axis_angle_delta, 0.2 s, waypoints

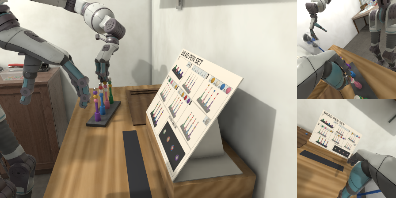R 488 -348 288, 0 0 -100, 100 0 0, 119, tips 21 -14 152, 30 130 154, 6 130 155. L 492 211 176, 0 0 -100, 23 97 0, 0, tips 23 -46 152, 34 -69 155, 9 -64 152. Base. Camera 720 -845 482, -1 93 -37, 100 1 -1

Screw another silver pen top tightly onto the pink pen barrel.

right position: 0.1 -0.1 0.0; rotation: 0.71 -0.70 -0.03 0.1; thumb: 0.0 0.0 0.0; index: 0.0 0.0 0.0
left position: 0.1 -0.2 0.0; rotation: 0.02 0.02 -1.00 25.1; thumb: -0.2 -0.8 -0.3; index: -0.1 0.6 -0.2; middle: 0.0 0.1 0.0
base: 0.0 0.0 0.0
